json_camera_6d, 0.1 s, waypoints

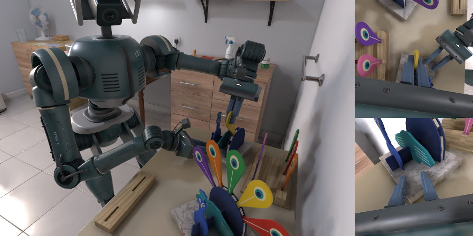R 103 107 799, 85 21 47, 35 45 -82, 28. L 164 5 679, -28 95 13, -77 -30 56, 3. Base. Camera 506, 1 -88 -47
{"right": {"position": [0.103, 0.107, 0.799], "rotation": [0.385, -0.869, -0.311, 0.347, 0.448, -0.824], "gripper": 0.028}, "left": {"position": [0.164, 0.005, 0.679], "rotation": [-0.571, -0.049, -0.820, -0.774, -0.302, 0.557], "gripper": 0.003}, "base": [0.000, 0.000, 0.000]}

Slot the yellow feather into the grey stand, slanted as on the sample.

{"right": {"position": [0.102, 0.115, 0.802], "rotation": [0.409, -0.861, -0.302, 0.347, 0.453, -0.821], "gripper": 0.028}, "left": {"position": [0.164, 0.006, 0.679], "rotation": [-0.566, -0.046, -0.823, -0.776, -0.305, 0.552], "gripper": 0.016}, "base": [0.000, 0.000, 0.000]}
